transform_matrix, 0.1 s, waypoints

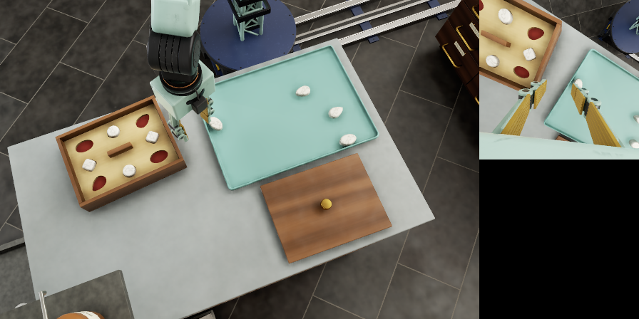R 735 -445 103, 0 -2 -100, -38 93 -2, 70. Camera 1200 -471 1083, -31 10 -94, 35 94 -2
matrix: -0.926 -0.379 0.000 0.735 -0.379 0.925 -0.018 -0.445 0.006 -0.017 -1.000 0.103; gripper: 0.070

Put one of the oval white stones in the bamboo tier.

matrix: -0.937 -0.351 0.002 0.762 -0.351 0.937 -0.001 -0.373 -0.001 -0.002 -1.000 0.103
